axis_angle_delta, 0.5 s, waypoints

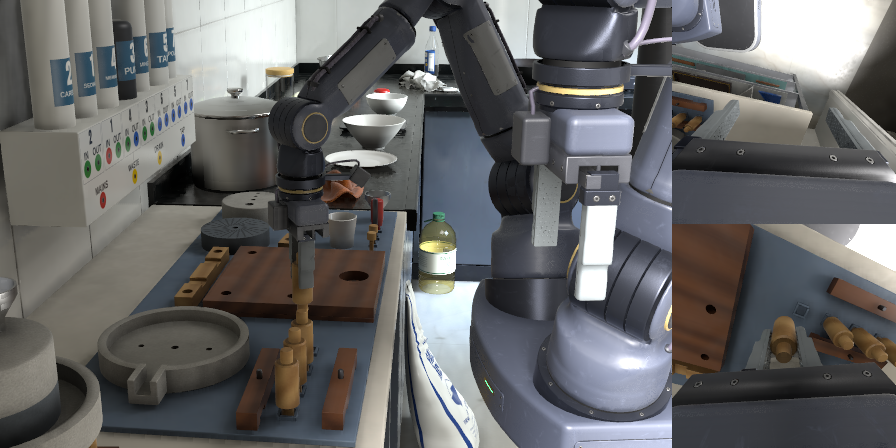R 423 -98 118, 0 0 -100, -30 96 0, 29. L 214 439 336, 0 0 -100, 0 100 0, 110. Base. Camera 423 1070 565, -4 -95 -30, -100 4 0

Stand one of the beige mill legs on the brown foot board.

right position: 5.2 -19.1 0.1; rotation: -0.01 -0.02 -1.00 23.3; gripper: 0.0
left position: 0.0 0.0 0.0; rotation: 0.75 -0.66 -0.04 0.1
base: 0.0 0.0 0.0
